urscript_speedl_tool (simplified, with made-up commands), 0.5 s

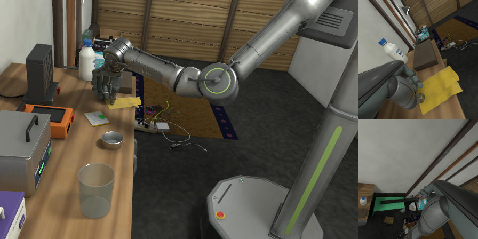R 53 -360 1466, 0 100 0, -87 0 50, 114, tips 18 -13 147, 25 124 148, 5 125 149, -15 125 145, -33 123 122. L -164 547 1035, 0 100 0, 43 0 -90, 14, tips 18 -40 148, 25 -72 149, 5 -72 149, -15 -72 145, -32 -75 130. Camera 1365, 8 50 86, 99 -17 0

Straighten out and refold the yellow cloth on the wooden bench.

right: speedl(in_tool([0.000, 0.000, -0.001, 0.00, 0.00, 0.00]), a=5)
right: rq_move(0)
right: set_thumb([0.000, 0.000, 0.000])
right: set_index([0.000, 0.000, 0.000])
right: set_middle([0.000, 0.000, 0.000])
right: set_ring([0.000, 0.000, 0.000])
right: set_little([0.000, 0.000, 0.000])
left: speedl(in_tool([-0.078, -0.032, -0.002, 0.01, -0.01, 0.27]), a=5)
left: rq_move(220)
left: set_thumb([0.000, 0.000, 0.000])
left: set_index([0.001, 0.003, 0.000])
left: set_middle([0.000, 0.000, 0.000])
left: set_ring([0.000, 0.000, 0.000])
left: set_little([0.000, 0.000, 0.000])
